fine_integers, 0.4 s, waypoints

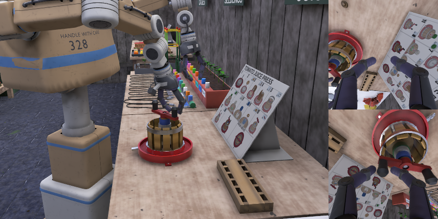R 384 73 188, 11 34 -94, -96 27 -2, 30, tips 0 -23 146, 0 23 146. L 376 320 254, 20 -2 -98, 57 81 10, 30, tips 0 23 146, 0 -23 146. Base. Camera 802 -898 533, -40 86 -31, 91 42 -2
38366,7259,18754,-17173,22490,2913,2955,0,-2328,14604,0,2287,14625,37611,32034,25416,9021,27960,580,2952,0,2347,14618,0,-2264,14645,0,0,0

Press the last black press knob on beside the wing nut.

38324,7130,21904,-17172,22492,2910,5945,0,-4168,14608,0,4047,14629,37605,32028,25420,9019,27961,584,2929,0,2301,14575,0,-2212,14590,-5,8,3
